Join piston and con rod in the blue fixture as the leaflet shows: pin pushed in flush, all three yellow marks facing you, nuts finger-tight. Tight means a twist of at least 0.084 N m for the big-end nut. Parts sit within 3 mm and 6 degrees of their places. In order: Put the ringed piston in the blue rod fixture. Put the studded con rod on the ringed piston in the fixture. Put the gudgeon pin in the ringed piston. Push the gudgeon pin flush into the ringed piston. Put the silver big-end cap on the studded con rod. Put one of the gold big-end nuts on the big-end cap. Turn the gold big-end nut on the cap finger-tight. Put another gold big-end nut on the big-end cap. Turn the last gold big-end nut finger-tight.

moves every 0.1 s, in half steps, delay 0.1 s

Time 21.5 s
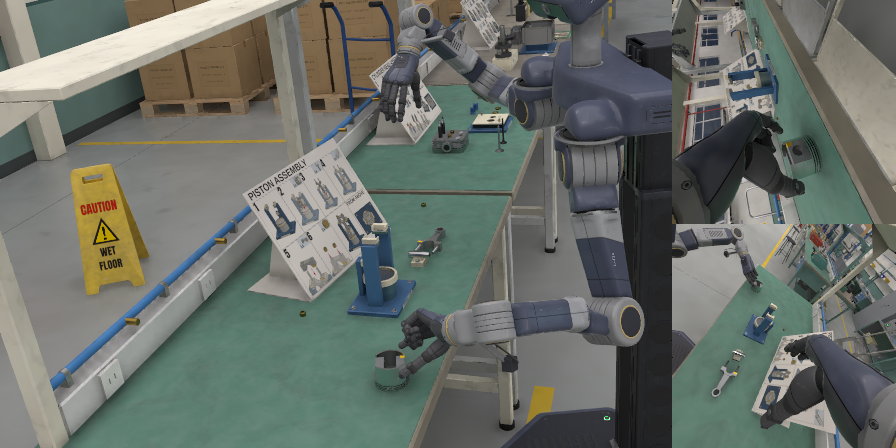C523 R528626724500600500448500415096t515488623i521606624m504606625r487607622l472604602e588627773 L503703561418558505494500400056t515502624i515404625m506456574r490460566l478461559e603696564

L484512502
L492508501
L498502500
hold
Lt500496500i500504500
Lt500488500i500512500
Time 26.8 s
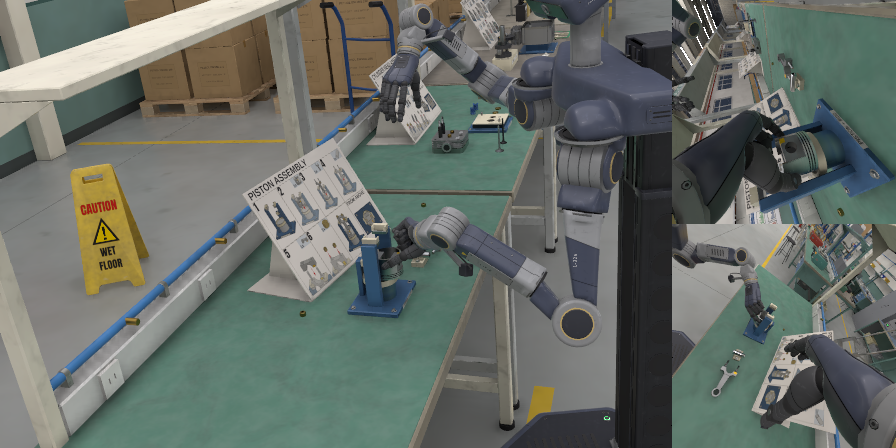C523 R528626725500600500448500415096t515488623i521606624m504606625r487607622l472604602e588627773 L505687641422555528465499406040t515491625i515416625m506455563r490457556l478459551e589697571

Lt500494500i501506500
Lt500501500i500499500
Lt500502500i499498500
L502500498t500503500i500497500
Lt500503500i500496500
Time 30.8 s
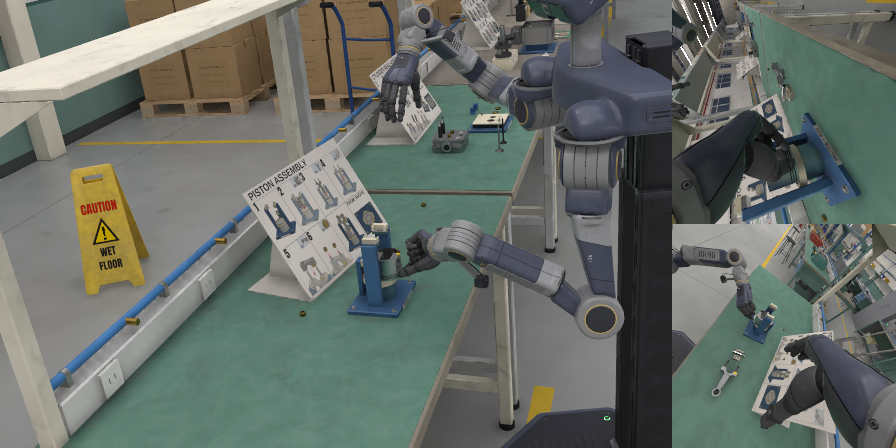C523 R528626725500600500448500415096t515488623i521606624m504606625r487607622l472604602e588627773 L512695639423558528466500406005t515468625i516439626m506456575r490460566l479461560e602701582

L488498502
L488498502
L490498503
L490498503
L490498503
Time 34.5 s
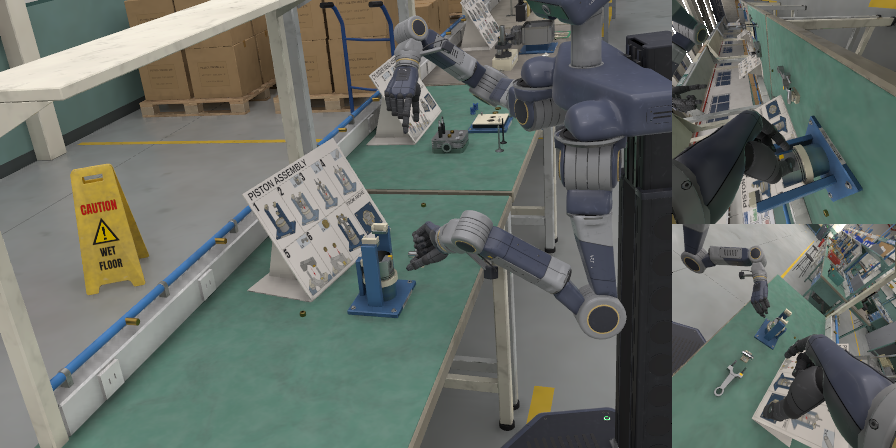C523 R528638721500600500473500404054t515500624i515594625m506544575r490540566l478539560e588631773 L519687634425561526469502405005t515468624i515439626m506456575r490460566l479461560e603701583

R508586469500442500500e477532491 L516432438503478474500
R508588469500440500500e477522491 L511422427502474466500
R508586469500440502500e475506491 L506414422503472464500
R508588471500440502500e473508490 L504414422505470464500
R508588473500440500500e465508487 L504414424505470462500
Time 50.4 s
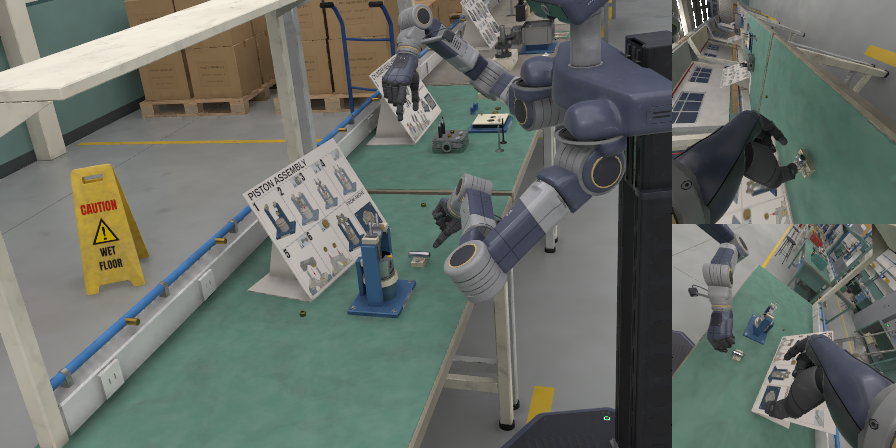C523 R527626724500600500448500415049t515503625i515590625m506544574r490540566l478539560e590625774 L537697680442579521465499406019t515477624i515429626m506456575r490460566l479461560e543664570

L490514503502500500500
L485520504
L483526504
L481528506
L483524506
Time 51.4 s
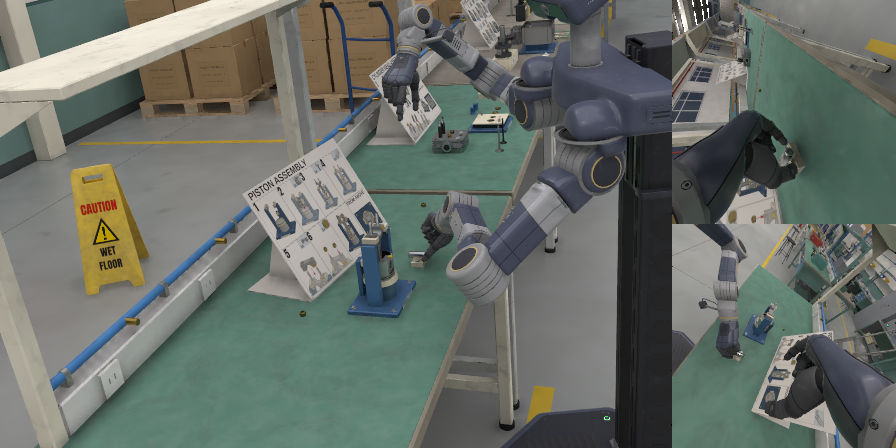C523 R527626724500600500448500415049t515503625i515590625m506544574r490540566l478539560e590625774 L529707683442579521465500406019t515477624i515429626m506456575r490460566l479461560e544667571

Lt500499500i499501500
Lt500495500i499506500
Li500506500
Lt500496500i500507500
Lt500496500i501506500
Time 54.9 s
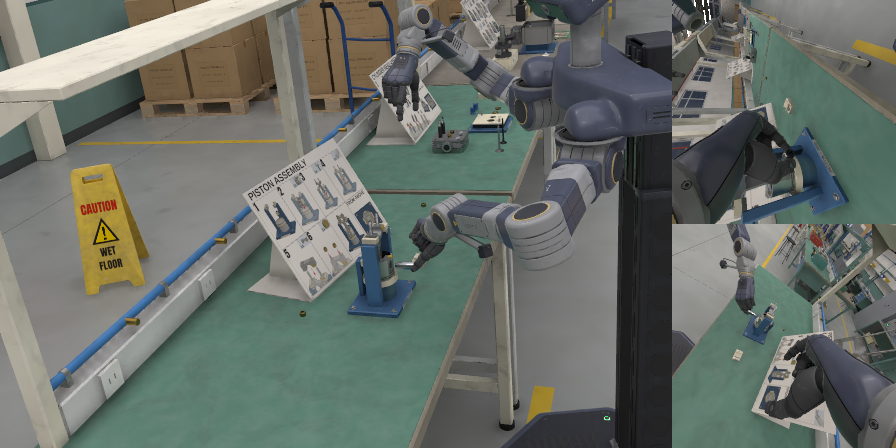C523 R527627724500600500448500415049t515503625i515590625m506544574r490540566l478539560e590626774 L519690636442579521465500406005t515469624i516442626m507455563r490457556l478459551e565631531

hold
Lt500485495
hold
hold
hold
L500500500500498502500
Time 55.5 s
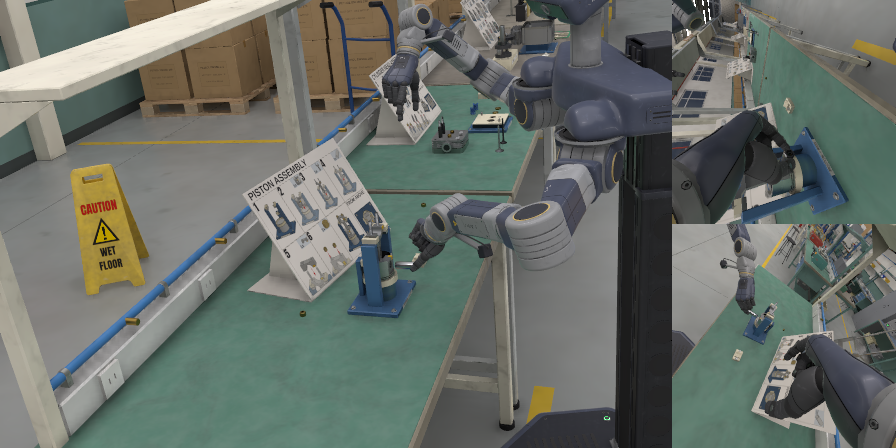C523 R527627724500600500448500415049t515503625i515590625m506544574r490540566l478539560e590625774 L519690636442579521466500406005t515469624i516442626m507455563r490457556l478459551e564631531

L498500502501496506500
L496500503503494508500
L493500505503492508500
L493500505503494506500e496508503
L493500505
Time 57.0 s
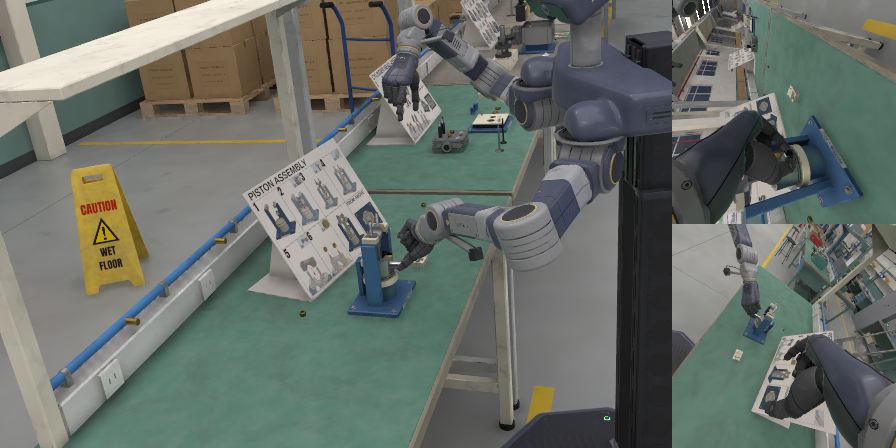C523 R527627724500600500448500415049t515503625i515590625m506544574r490540566l478539560e590625774 L511690640436574520470500404005t515469624i516442626m507455563r490457556l478459551e560632534

L492498503
L492498503
L492500503
L492500503
L494498501
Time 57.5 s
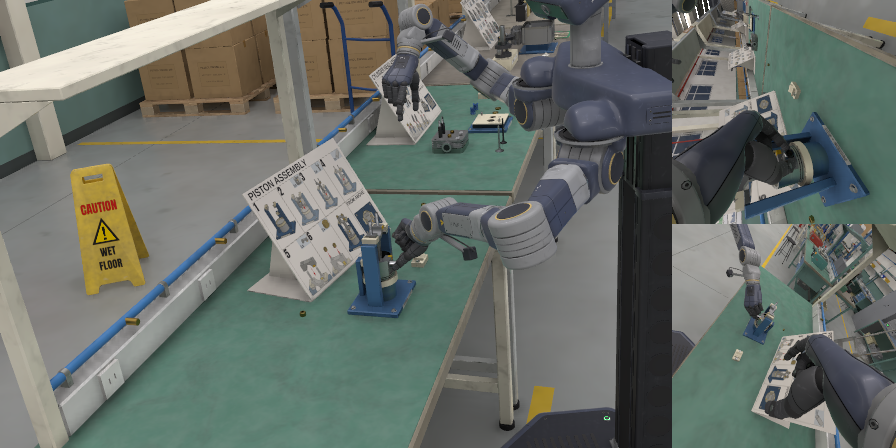C523 R527627724500600500448500415049t515503625i515590625m506544574r490540566l478539560e590626774 L509690641436574520471500404005t515469624i516442626m507455563r490457556l478459551e558632536

L496498501t501490497i502510497
Lt500497499i500503499
Lt500501500i500499500
Lt500502500i500498500
Lt500503500i500496500
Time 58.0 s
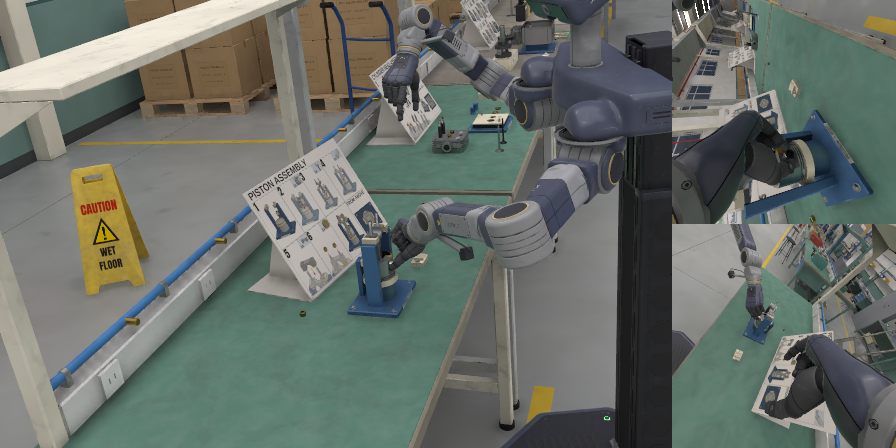C523 R528627724500600500448500415049t515503625i515590625m506544574r490540566l478539560e590626774 L508690641436574520470500404008t515471624i516440626m507455563r490457556l478459551e557632536

Lt500504500i499495500m500500501
Lt500505500i499491500m500500502r500501502l501502503
Lt500501500i499491500m500501507r500502506l501502505
Lm500501505r500501504l500501504
Li500499500m499501507r500501506l500500502
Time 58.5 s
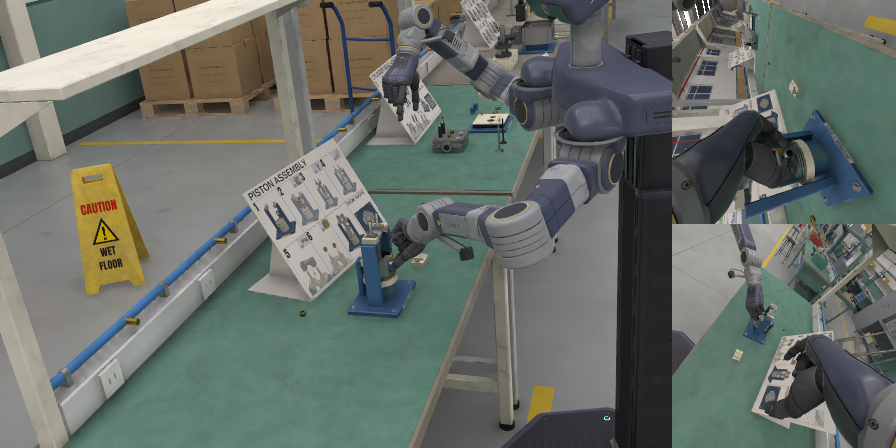C523 R527627724500600500448500415049t515503625i515590625m506544574r490540566l478539560e590626774 L508690641436574520470500404017t515475624i515431626m507456567r490459560l479461555e557632536

Li500502500m499500505r500501505l500500502
Lm500500505
Li500502500m500500502l500500502
Lm500500501r500500501
Ll501500502
L504500499
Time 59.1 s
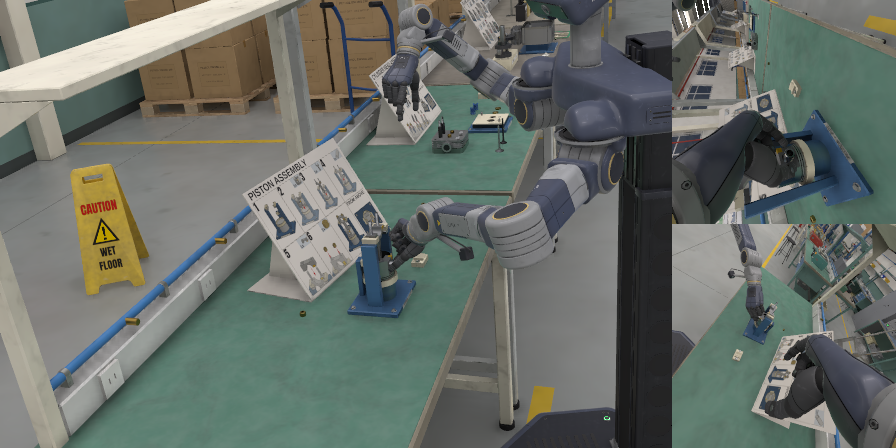C523 R527627724500600500448500415049t515503625i515590625m506544574r490540566l478539560e590626774 L508690641436574520470500404015t515474624i515432626m506457574r490460566l479461559e557632536

L508500497501500504500
L513500494503502508500
L517502490504504513500
L521502491504504515500
L519502492504504513500
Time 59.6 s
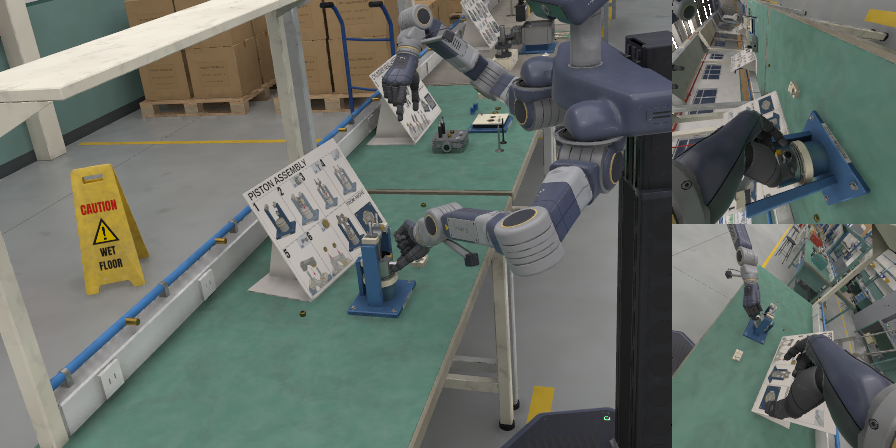C523 R527627724500600500448500415049t515503625i515590625m506544574r490540566l478539560e590626774 L511691639429567524468500405015t515474624i515432626m506457574r490460566l479461559e562636533

L515502494503502508500
L508500497501502504500
hold
hold
Lt500496500i500506500
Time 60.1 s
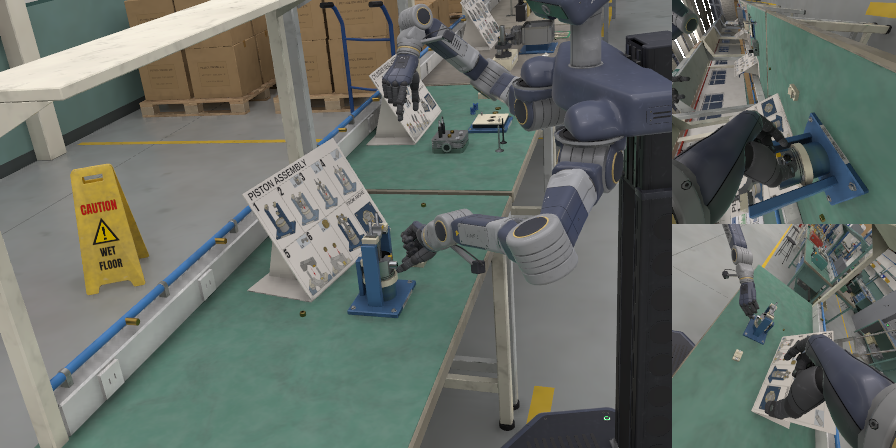C523 R527627724500600500448500415049t515503625i515590625m506544574r490540566l478539560e590626774 L512691639428565525467500406015t515474624i515432626m506457574r490460566l479461559e565637531

hold
Lt500496500i500506500
Lt500496500i501506500
Lt500496500i501506500m500500501
Lt500496500i501506500
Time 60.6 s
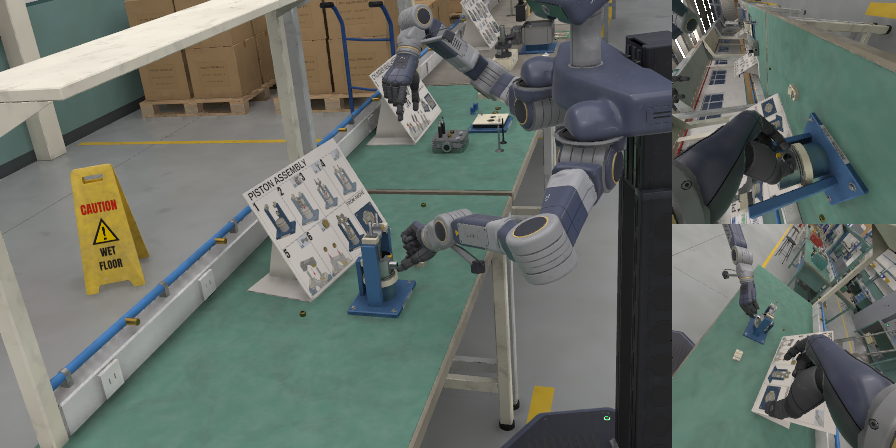C523 R527627724500600500448500415049t515503625i515590625m506544574r490540566l478539560e590626774 L512691639428565525467500406004t515468624i516441626m506457574r490460566l479461559e565637531

Lt500496500i500506500
Lt500496500i501506499
Lt500496500
Lt500496500
Lt500496500i500501500
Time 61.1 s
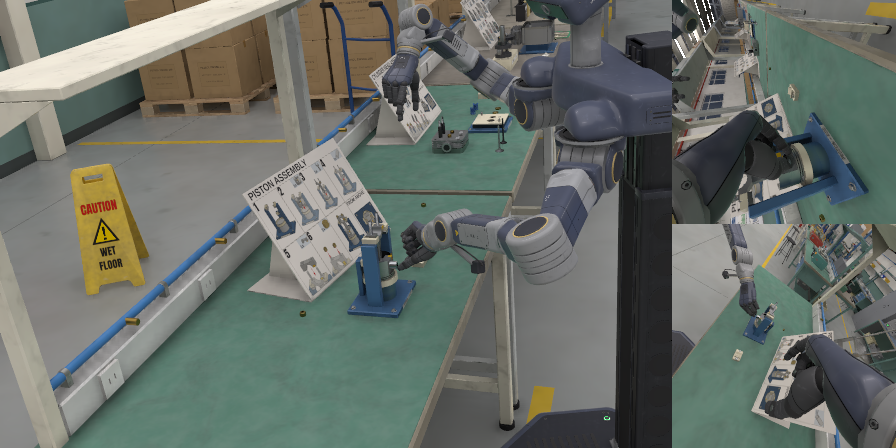C523 R527627724500600500448500415049t515503625i515590625m506544574r490540566l478539560e590626774 L512691639428565525467500406000t515462624i517449625m506457575r490460566l479461559e565637531

L500500500t500495500
L496500501t500497500i500501500
L494498503t500494498i500506498m500500499r500500499
L492498503i501506498m500500497r500500497l500500498
L492498503
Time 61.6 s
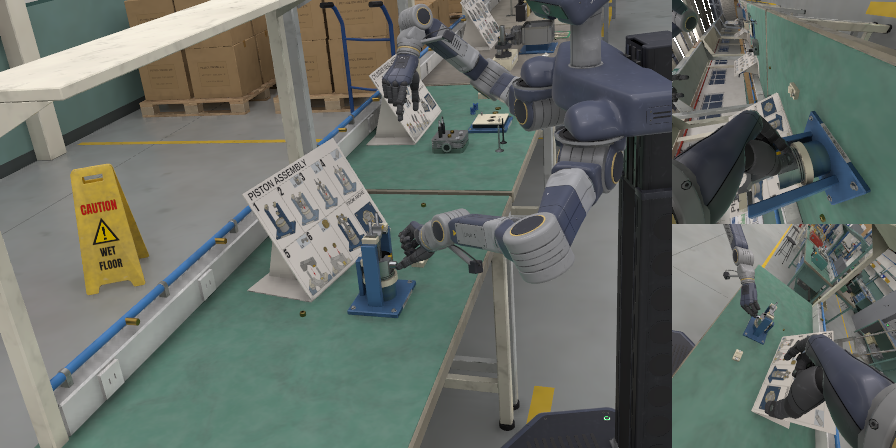C523 R527627724500600500448500415049t515503625i515590625m506544574r490540566l478539560e590626774 L510691639428565525467500406000t515460624i517449625m506457573r490460565l479461559e563636532

L492500503t501493498i501507498m500500497r500500497l500500497
L492498503t501495498i501505498m500500497r500500497
L492498503t501495499m500500497l500499498
L494500503r500499498
L494500501t501495499i500501500m500500501r500499501l500500501
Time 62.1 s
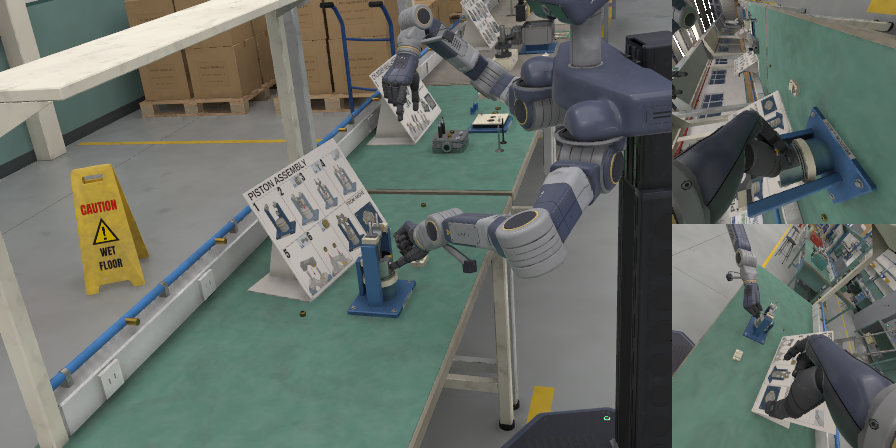C523 R527627724500600500448500415049t515503625i515590625m506544574r490540566l478539560e590625774 L508691640428565525467500406000t515462625i518451625m506457569r490459561l478460555e561635534

Lt500494499i500499500m500500503r500500503l501501502
L496500501t499495499i499499500m500500503l501501503
L500500502t499493498i500502499m500500502r500500502
L504500499t499496499i500499500m500500502r500500502
L510496497i500499500l500500501
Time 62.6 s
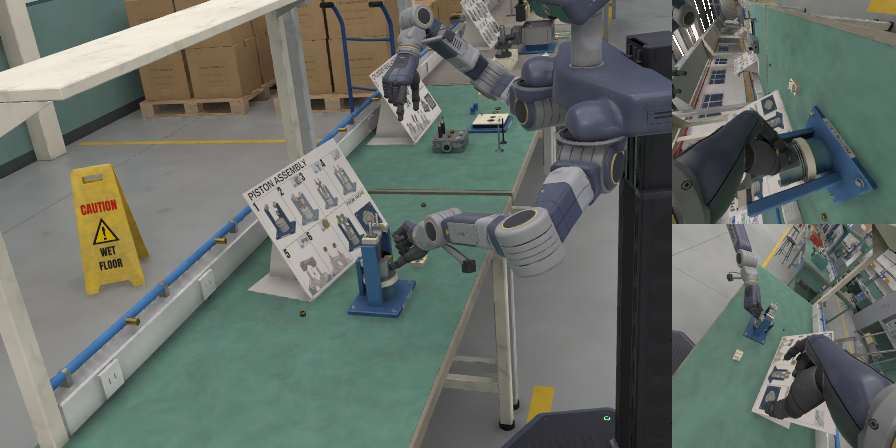C523 R527627724500600500448500415049t515503625i515590625m506544574r490540566l478539560e590626774 L508691640428565525467500406000t516461625i517450625m506457572r490459564l479461558e561635534

L519492494l500500501
L527486491t500499499i499496501m500500501
L532480490t500504499i498489502r500500501
L528476489t500507499i498485501l500500501
L523478493i499490500
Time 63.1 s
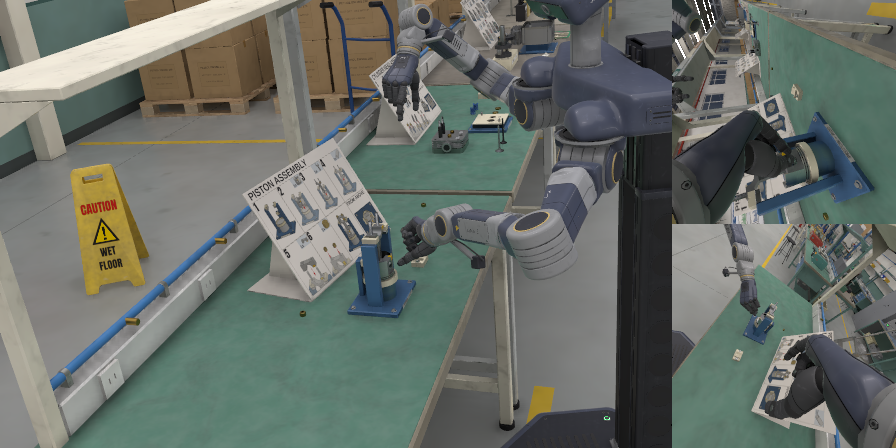C523 R528626724500600500448500415049t515503625i515590625m506544574r490540566l478539560e590626774 L514686638428565525467500406000t515464624i516442627m506457574r490459566l479461559e566634530

L517482496
L513486496i500499499
hold
hold
hold
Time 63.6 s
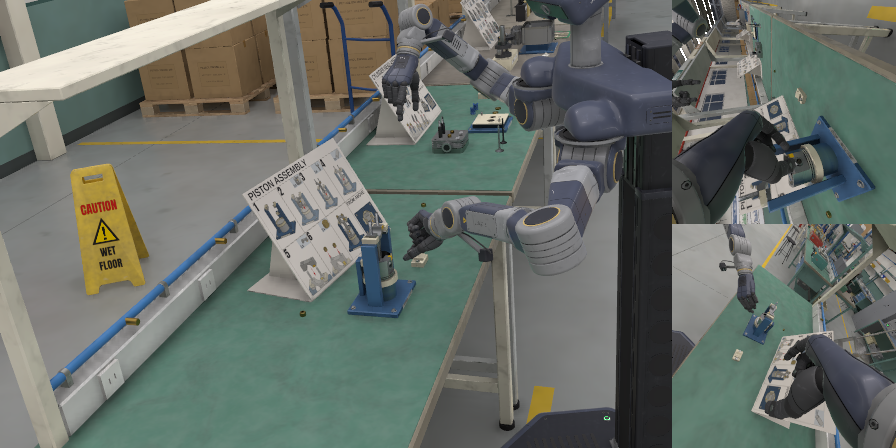C523 R527627724500600500448500415049t515503625i515590625m506544574r490540566l478539560e590626774 L516684637428565525467500406005t515468624i516438625m506457574r490459566l479461560e568633529

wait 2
L500502500
L498504502
L494508503
L492514503
L488518502
L486518502500502502500
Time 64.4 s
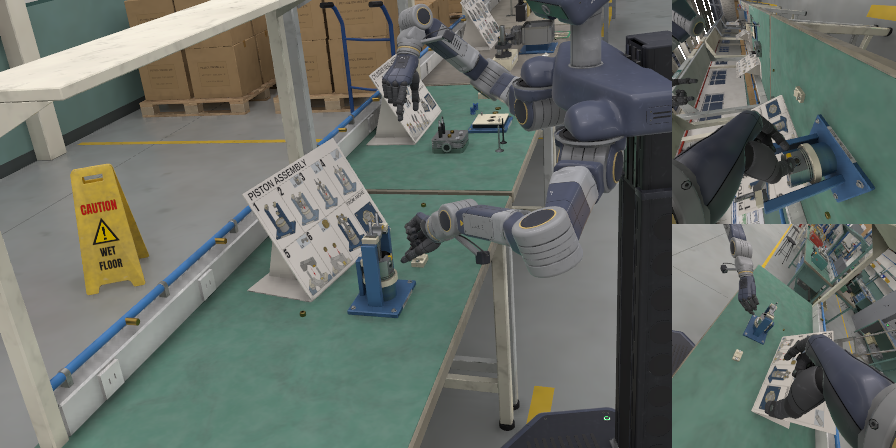C523 R527627724500600500448500415049t515503625i515590625m506544574r490540566l478539560e590626774 L514686638428565525467500406005t515468624i516438625m506457574r490459566l479461560e566634530

L487516504
L490514503
L494510501
L496506501
hold
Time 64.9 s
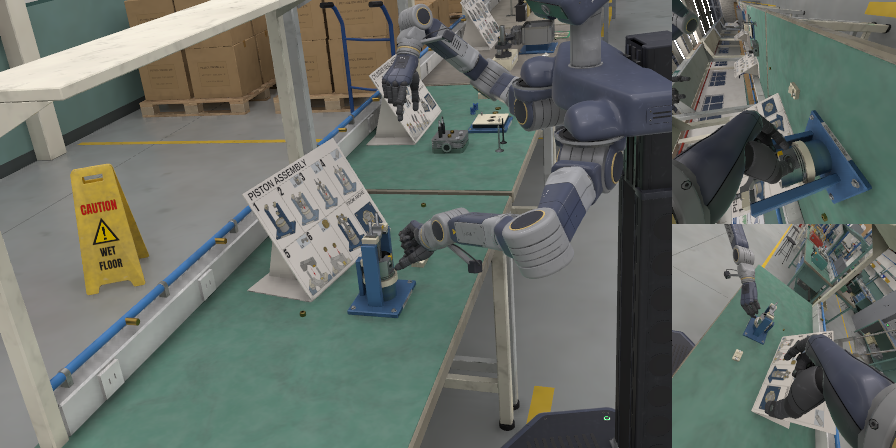C523 R527627724500600500448500415049t515503625i515590625m506544574r490540566l478539560e590625774 L511690639428564526466500406005t515468624i516438625m506457574r490459566l479461560e563635532

hold
L502500498t500496500i500504500
Lt500495500
Lt500495500i500505500
Lt500495500i501505500
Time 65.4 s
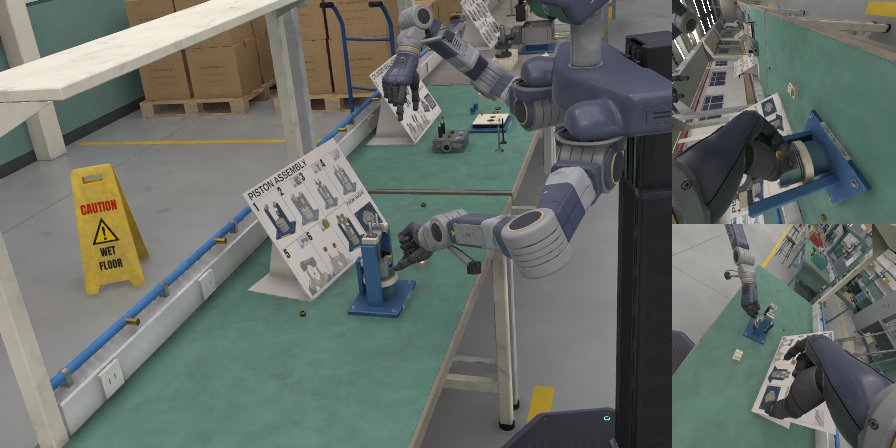C523 R527627724500600500448500415049t515503625i515590625m506544574r490540566l478539560e590626774 L510691639428564526466500406000t515463624i516443626m506457574r490459566l479461560e563635532

Lt500496500i501505500
Lt500496500i501505500
Lt500496500i500504500
L500498500502502500500t500496499i500505499l500500499
L496498501t501491497i502510497m500500497r500500497l500500497
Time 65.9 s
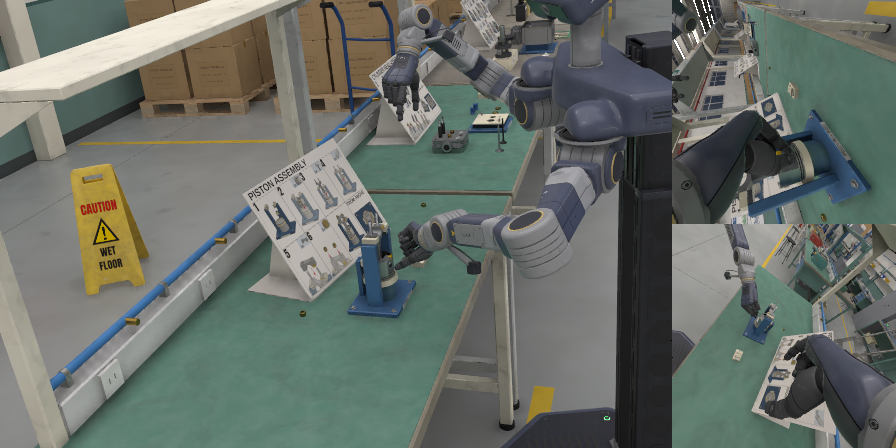C523 R527627724500600500448500415049t515503625i515590625m506544574r490540566l478539560e590626774 L510691639428564527466500406000t515460625i516447626m506457574r490459566l479461560e563633532

L492500503500500500500t500494498i501507498l501500497
L491500505m500500497r500500497
L491498505i500505498m500500497r500500497l500499498
L492498503t501495498i501504498
L494498503t501496499i501503499r499499498
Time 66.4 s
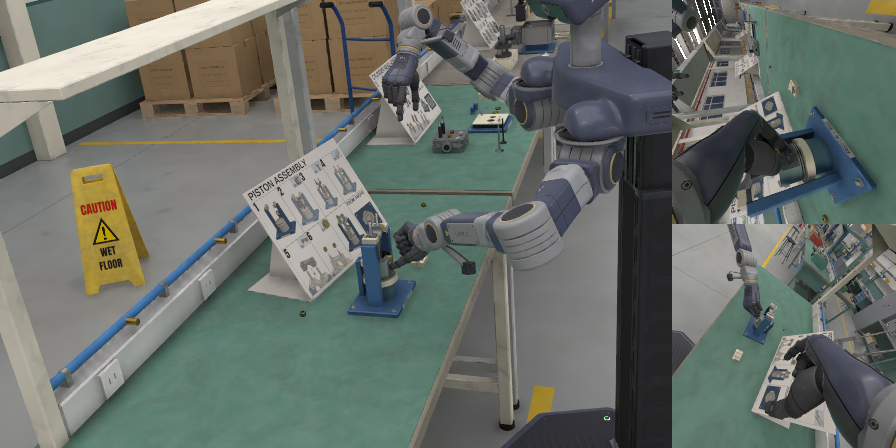C523 R527627724500600500448500415049t515503625i515590625m506544574r490540566l478539560e590626774 L507690640428564527465500406000t515460625i517450625m506457569r490459561l478460555e560631534

L494500501t500493498i501504498r499500500
L492500501t500493498
Lt500490497i501507498r500499500
L496502501m500499498r500499498l501500499
L500500500l501500498
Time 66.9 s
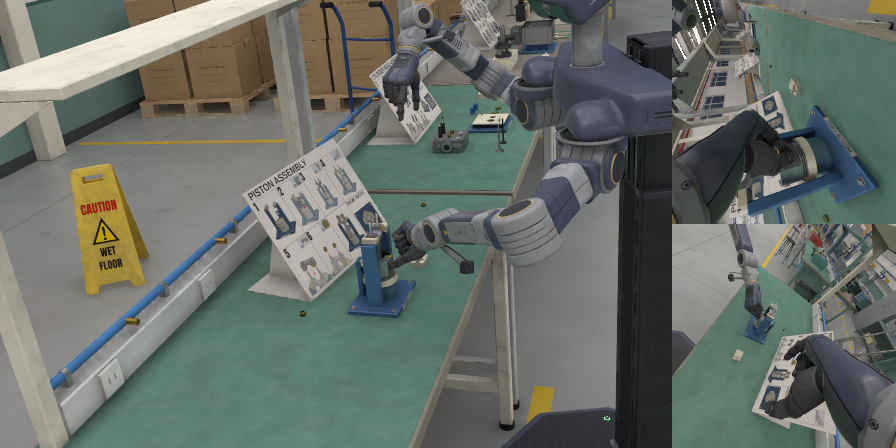C523 R528626724500600500448500415049t515503625i515590625m506544574r490540566l478539560e590625774 L507690640428564527466500406000t516460625i517449625m506456568r490459561l478460555e559631535

L508498497i501508497m500499498
L517494494m500500499
L527488491t500495498i500504498m500501501r500500501l500500501
L532482488t500503500i499496500m500501505r500502503l500501504
L532478490t500509500i498490500m500501507r500503504l500501503
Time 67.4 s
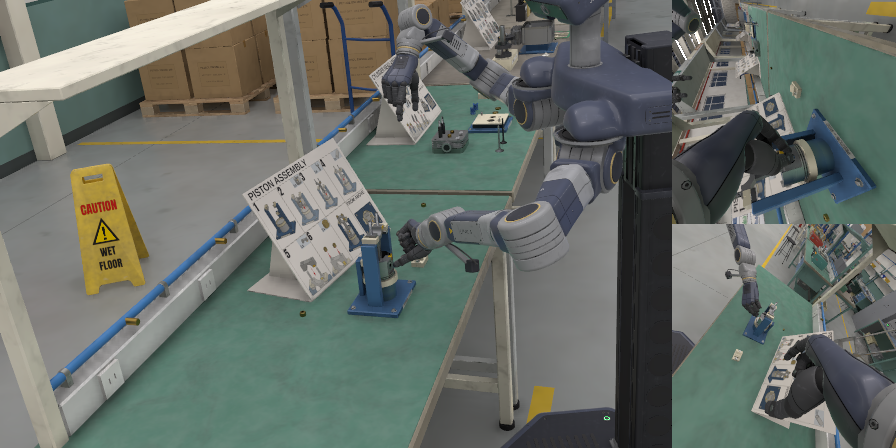C523 R528626724500600500448500415049t515503625i515590625m506544574r490540566l478539560e590626774 L512688638428564527466500406000t515460624i516446625m506457570r490460561l478461556e564631532

L525476491t500509500m500500506r500502503
L519480494i499493500m500500502r500500502l500500502
L515486496m500500501
L508492497r500499501
Lr500499501l501500501
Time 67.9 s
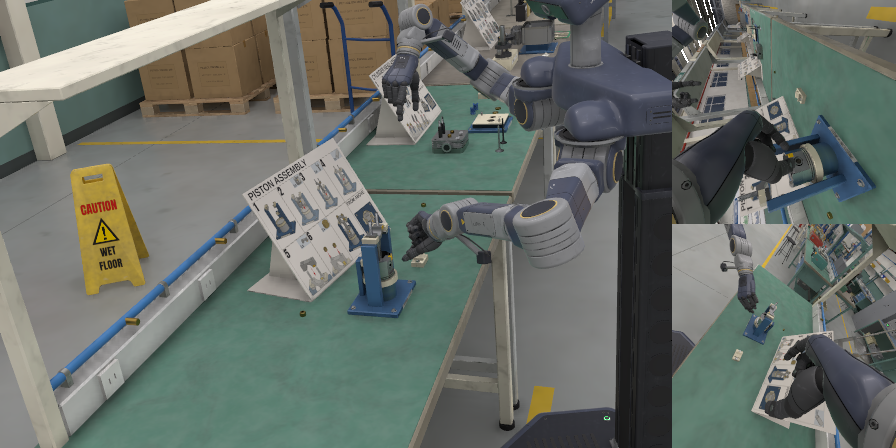C523 R527627724500600500448500415049t515503625i515590625m506544574r490540566l478539560e590626774 L516684637428564527466500406005t515468624i515438625m506457574r490461564l478461558e568629529

Lr500499501l501500501
Lr500499502
Lr500500501
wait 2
L506494499
L511490495
L515488494e506482499
L515488496e507480495
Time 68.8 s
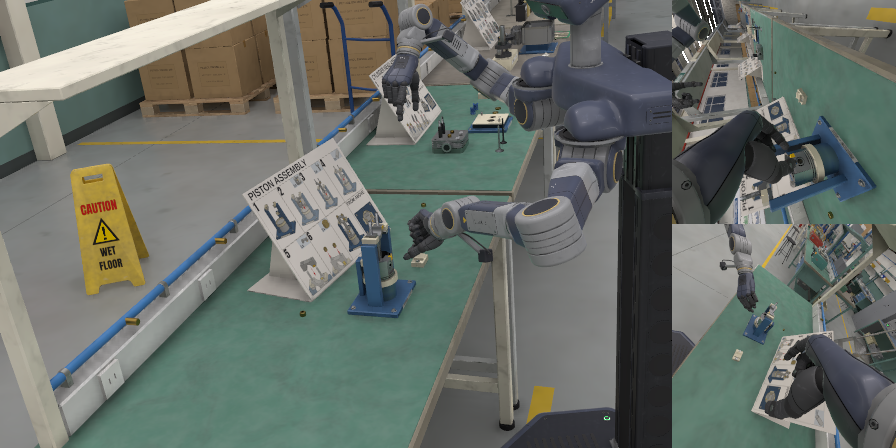C523 R527627724500600500448500415049t515503625i515590625m506544574r490540566l478539560e590625774 L517682636428564527466500406006t515468624i515438625m506457574r490460566l479461559e569627529

L515488496e509488495
L513488496e508492497
Le504498499
hold
hold
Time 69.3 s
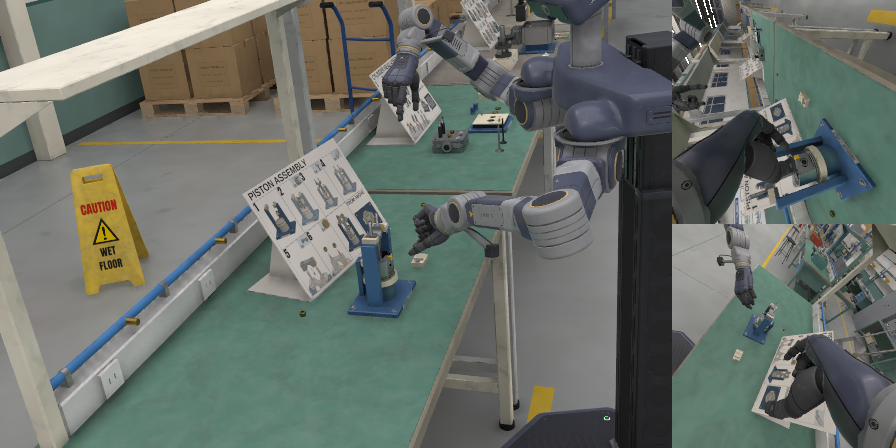C523 R527627724500600500448500415049t515503625i515590625m506544574r490540566l478539560e590626774 L520680636428564527466500406006t515468624i515438625m506457574r490460566l479461559e571626528

B500498497
B500493488
B499486475
L503498504498500500500 B499479463
B498472451
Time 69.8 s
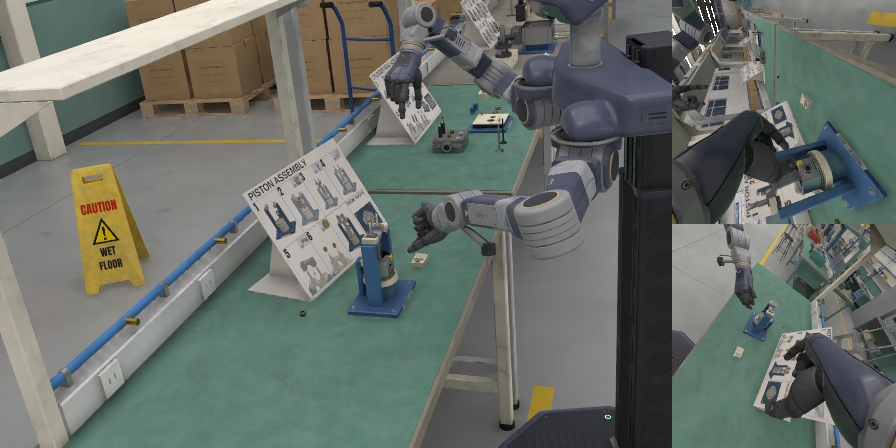C523 R532626732500600501444501417049t515503625i515590625m506544574r490540566l478539560e599625781 L519680644430564531461501408006t515468624i515438625m506457574r490460566l479461559e563625537

B498467442
B497462434
B497459429
B496458425
B496458424
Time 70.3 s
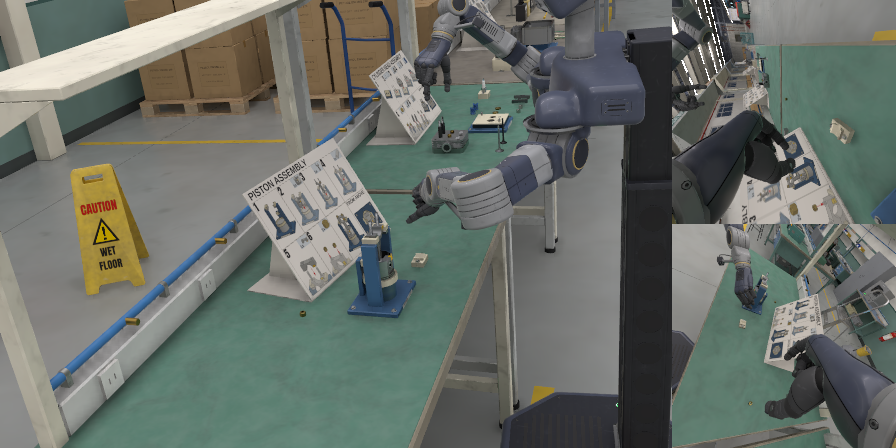C523 R562627777500600500424500435049t515503625i515590625m506544574r490540566l478539560e637626804 L526680695440565548438500422006t515468624i515438625m506457574r490460566l479461559e541625576

B496458426
B497460431
L502500498 B497464437
B498469445
B498475455
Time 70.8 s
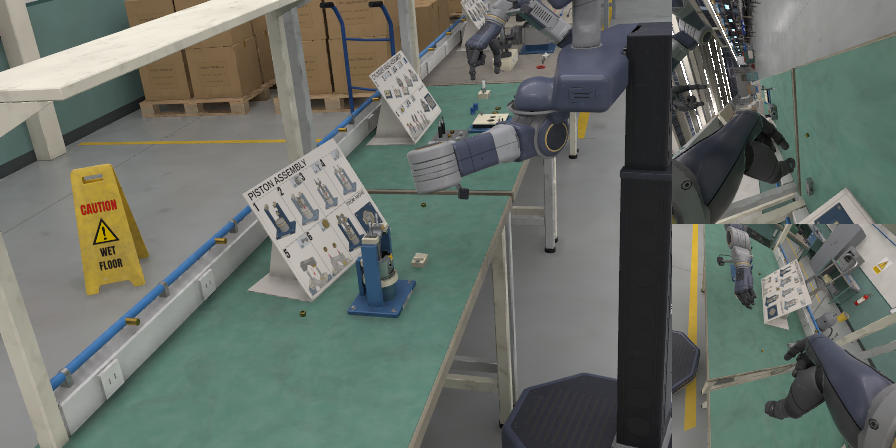C523 R597627807500600500411500455049t515503625i515590625m506544574r490540566l478539560e679626816 L543680735453565560421499438006t515468624i515438625m506457574r490460566l479461559e529625620

B499482467
B499489480
B500496492
hold
hold
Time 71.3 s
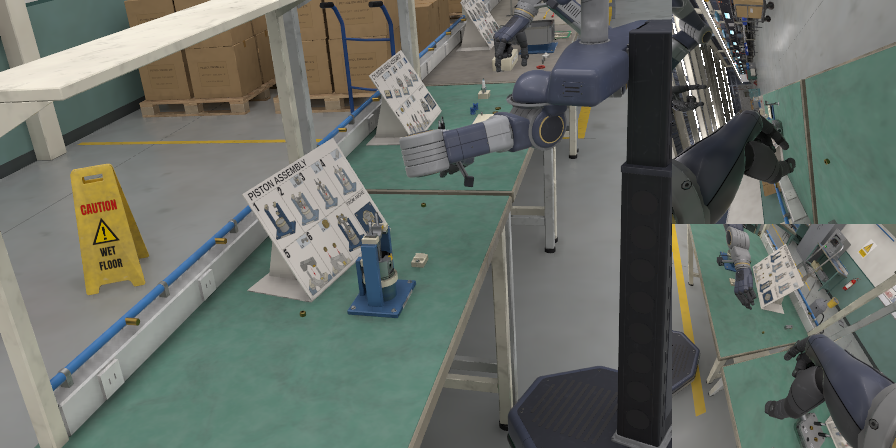C523 R611627815500600500407500463049t515503625i515590625m506544574r490540566l478539560e690625817 L552680749458564564416500445006t515468624i515438625m506457574r490460566l479461559e528625632

hold
hold
hold
hold
hold
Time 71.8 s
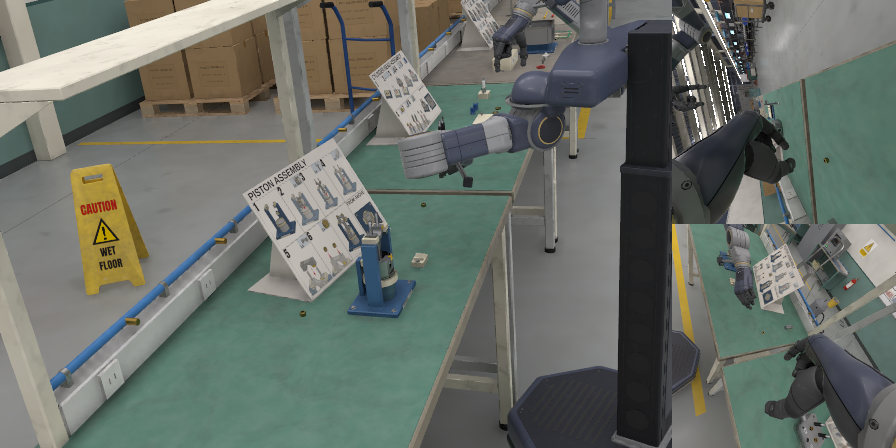C523 R611627815500600500407500463049t515503625i515590625m506544574r490540566l478539560e690626817 L552680749458564564416500445006t515468624i515438625m506457574r490460566l479461559e528625632

R502498496 L500500498t500501500i500499500
R513498490 L494502503501492496500t500509500i500490500
R527498481 L485502510501484492500t500518500i500482500
R536498474e539496481 L471504519502474486500t500524500i499476500
R540500471e548488474 L460508525502464482500t500523500i499478500
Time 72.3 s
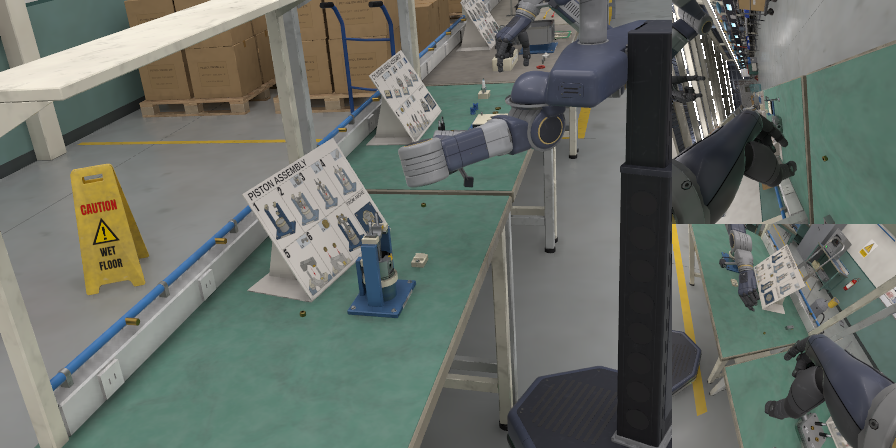C523 R614626813500600500407500463049t515503625i515590625m506544574r490540566l478539560e695626815 L549681750456566561421504439025t515481625i515425626m506457574r490460566l479461559e528636632

R538500473e539494477 L450510532503454476500i500486500
R531498480e524502485 L443512537503448474500
R518498488e513502492 L441512539503446474500
L441512539503446474500
L441512539504446472500
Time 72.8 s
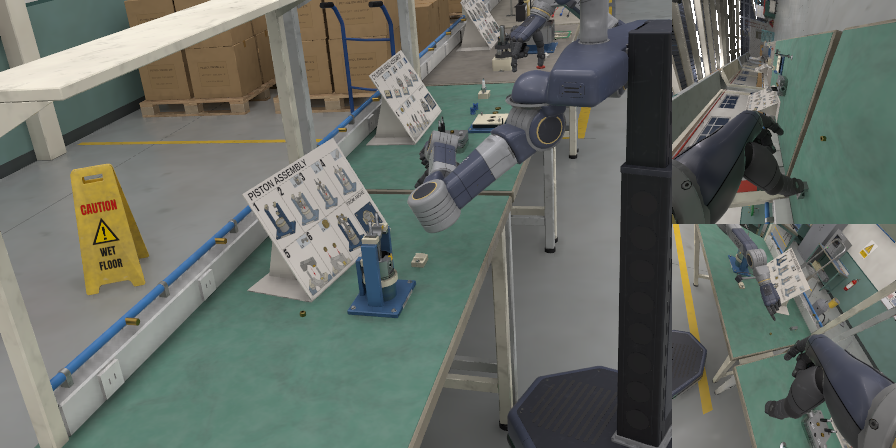C523 R622626807500600500407500463049t515503625i515590625m506544574r490540566l478539560e701625811 L534684759450576541458520411053t515500624i515407626m506457574r490460566l479461559e533665643

L441510539505446474500
L439510537505446474500
L439510537503446474500
L439510539503446474500e496506578
L438510540505446474500e492496578
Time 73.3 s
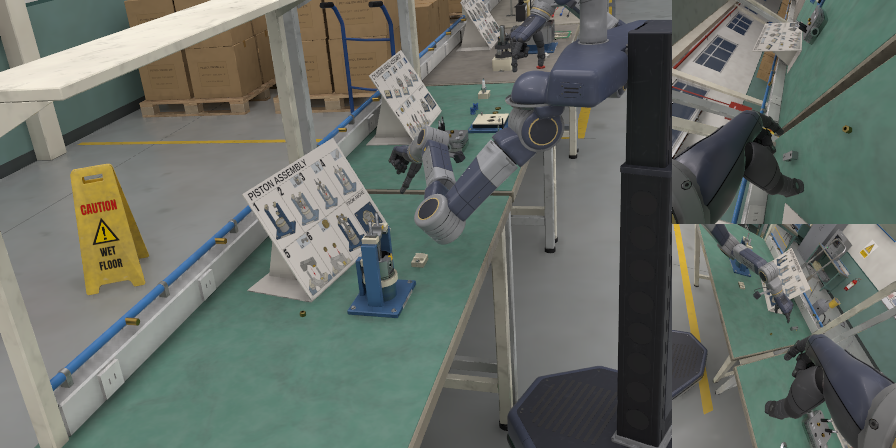C523 R622626808500600500407500463049t515503625i515590625m506544574r490540566l478539560e701625811 L517689769456588518513526404053t515500624i515407626m506457574r490460566l479461559e536674663

L437508538505448474500
L437508538503448474500
L437508538503446474500
L437508538505446474500
L437508538505448476500
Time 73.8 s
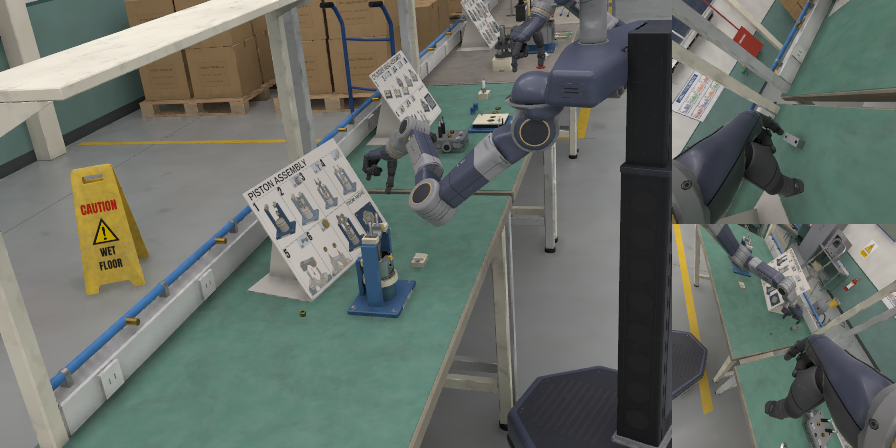C523 R622626808500600500407500463049t515503625i515590625m506544574r490540566l478539560e701625811 L501693779476597503564518425053t515500624i515407626m506457574r490460566l479461559e535670684

L437508538503448476500e499446585
L441506535505452476500
L448502528505460480500
L465502520504470486500
L476498513503480490500
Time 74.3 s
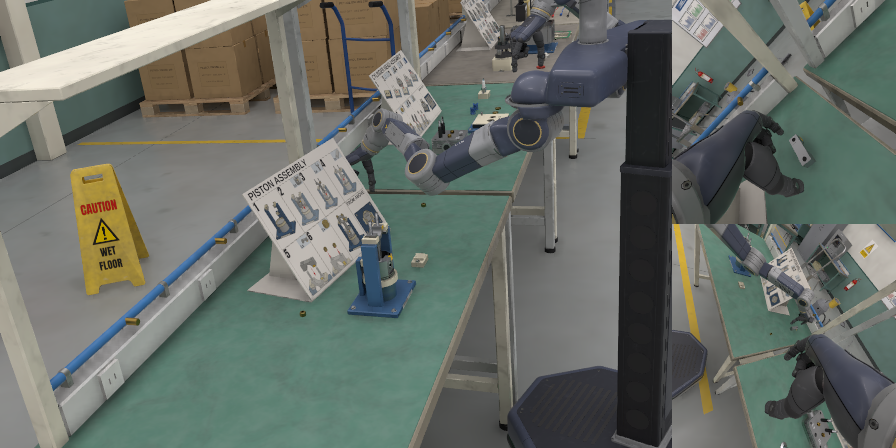C523 R622626808500600500407500463049t515503625i515590625m506544574r490540566l478539560e702625811 L486697789498600499592501462053t515500624i515407626m506457574r490460566l479461559e536657704

L489496509502490496500
hold
L500494498
hold
hold
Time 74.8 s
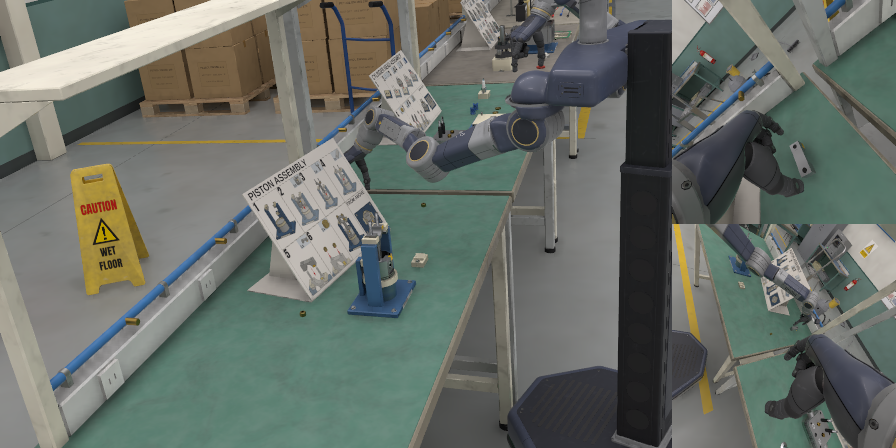C523 R622626808500600500407500463049t515503625i515590625m506544574r490540566l478539560e702625811 L484696790500600500594500466053t515500624i515407626m506457574r490460566l479461559e537655707

hold
L500506498
L498514498
L498524498
L501530496
L501536496
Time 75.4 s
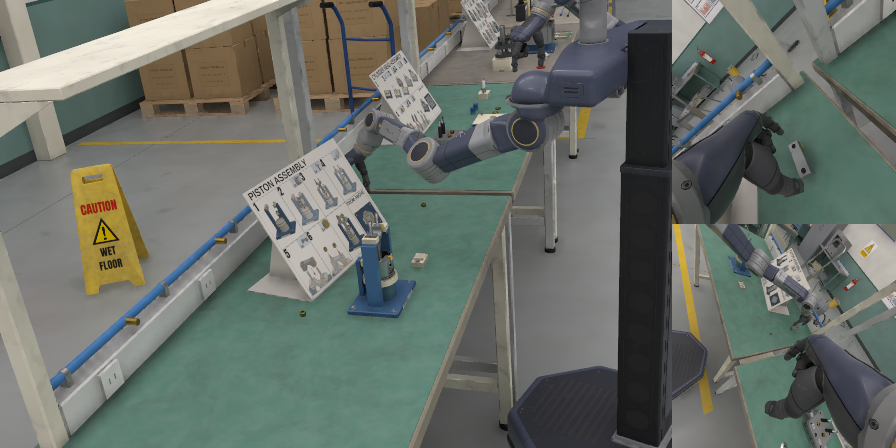C523 R622626808500600500407500463049t515503625i515590625m506544574r490540566l478539560e702625811 L484701790500600500594500466053t515500624i515407626m506457574r490460566l479461559e538656707

L500536498
L500530498
L502522498
L501516496
L501510496
